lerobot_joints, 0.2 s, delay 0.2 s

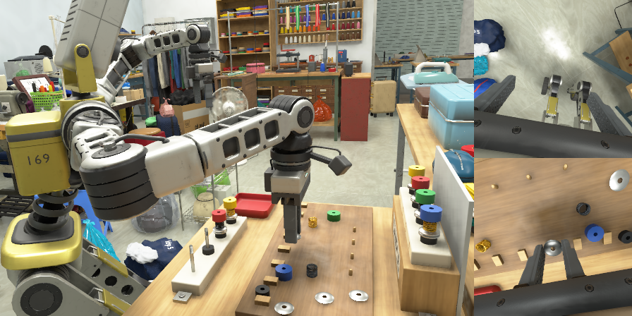R joints 77 91 -68 106 -87 99 -124, 347 -464 57, 0 0 -100, -65 -76 0, 27. L joints 135 44 -110 100 123 -97 52, 404 199 212, 0 0 -100, 0 -100 0, 110. Torso joints 283. Base. Camera 32 -1014 377, 35 89 -27, 92 -38 -6
{"right_j1.pos": 77.1, "right_j2.pos": 90.7, "right_j3.pos": -67.8, "right_j4.pos": 105.8, "right_j5.pos": -87.4, "right_j6.pos": 98.7, "right_j7.pos": -123.8, "right_grip.pos": 24, "left_j1.pos": 135.1, "left_j2.pos": 43.6, "left_j3.pos": -110.3, "left_j4.pos": 99.5, "left_j5.pos": 123.1, "left_j6.pos": -97.2, "left_j7.pos": 52.3, "left_grip.pos": 100, "t1.pos": 283.2, "forward.pos": 0.0, "left.pos": 0.0, "turn_left.pos": 0.0}

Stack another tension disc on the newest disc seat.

{"right_j1.pos": 84.9, "right_j2.pos": 101.4, "right_j3.pos": -66.6, "right_j4.pos": 121.8, "right_j5.pos": -79.3, "right_j6.pos": 105.0, "right_j7.pos": -117.1, "right_grip.pos": 0, "left_j1.pos": 135.0, "left_j2.pos": 43.6, "left_j3.pos": -110.3, "left_j4.pos": 99.7, "left_j5.pos": 123.0, "left_j6.pos": -97.0, "left_j7.pos": 52.3, "left_grip.pos": 100, "t1.pos": 284.4, "forward.pos": 0.0, "left.pos": 0.0, "turn_left.pos": 0.0}
